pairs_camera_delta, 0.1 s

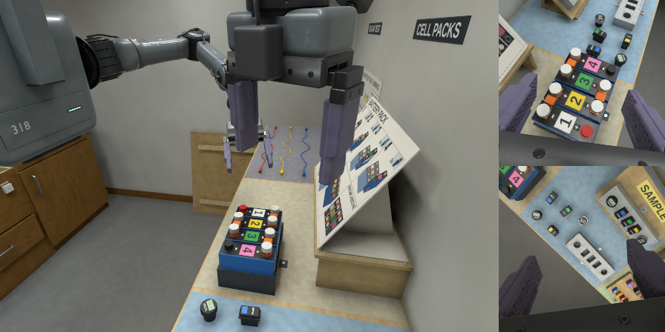R 35 -15 271, 5 86 50, 73 31 -61, 94. L 1 -4 690, 12 91 -40, -99 12 -3, 94. Base. Camera 563, -2 -89 -45

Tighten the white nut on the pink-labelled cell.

R: position x=+0 y=+0 z=+0 rotation rx=-0.1 ry=+0.0 rz=+0.0 | L: position x=-2 y=-9 z=+7 rotation rx=-4.1 ry=-4.1 rz=+2.2 | base forward=+0 left=+0 turn_left=+0.0
